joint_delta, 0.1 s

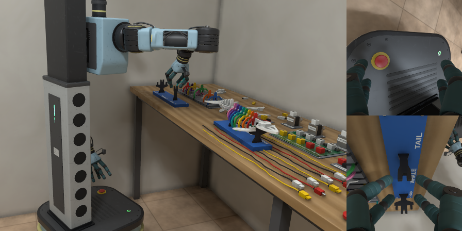R joints 97 61 -103 124 -85 57 80, 416 -115 860, 12 42 -90, -94 33 3, 35, tips 18 -25 131, 19 26 131, -19 25 131, -19 -24 131. L joints -15 14 -44 44 -59 13 -163, 126 108 345, 19 -49 -85, -5 -87 49, 112, tips 19 66 131, 19 -66 131, -19 -66 131, -19 66 131. Torso joints 600. Base. Camera -768 -1312 1173, 68 68 -27, 72 -69 5

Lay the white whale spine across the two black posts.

R533487523480530555522499t500500500i500500500m500500500r500500500 B500500500
